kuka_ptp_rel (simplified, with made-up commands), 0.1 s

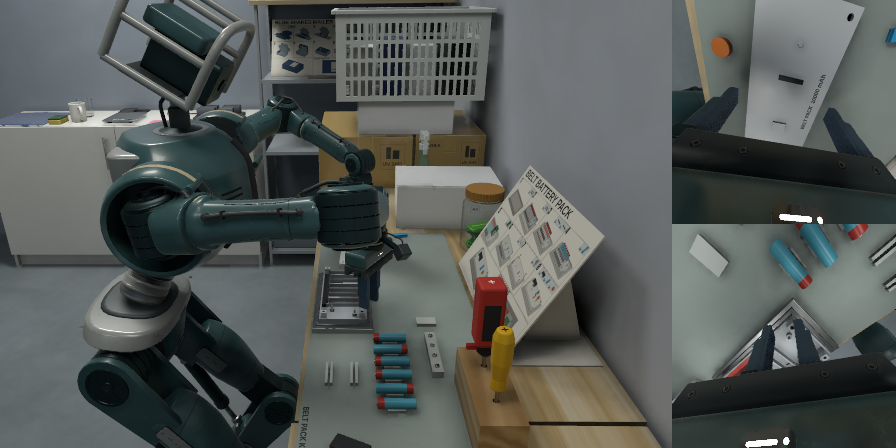R joints 101 20 -108 109 -85 73 -62, 382 -30 75, 0 0 -100, -52 -85 0, 26. L joints 109 74 -124 120 86 -74 132, 365 335 47, 0 0 -100, 100 -5 0, 110. Torso joints 295. Base. Camera 355 -1007 643, -4 92 -38, 100 3 -1

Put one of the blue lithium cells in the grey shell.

R: PTP_REL {A1 -0.25, A2 2.45, A3 -0.69, A4 -0.99, A5 -0.24, A6 -0.34, A7 -12.31}
L: PTP_REL {A1 0.06, A2 0.02, A3 0.03, A4 0.01, A5 0.06, A6 -0.08, A7 -0.03}
